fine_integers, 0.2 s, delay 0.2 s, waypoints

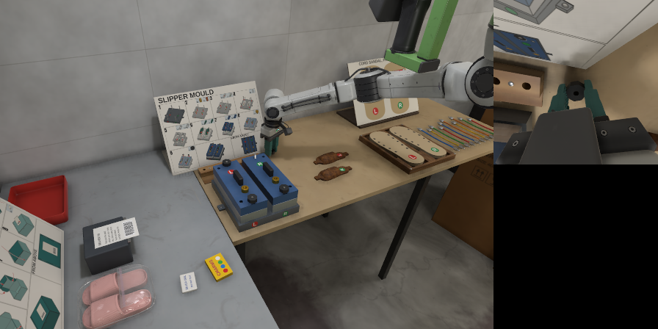R 919 235 -1, 1 0 -100, 43 -90 1, 29. Base. Camera -56 762 717, 75 -32 -58, -39 -92 1
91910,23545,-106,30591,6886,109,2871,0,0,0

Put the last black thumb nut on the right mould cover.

91756,23708,6991,28437,13286,-29,1999,3,3,0
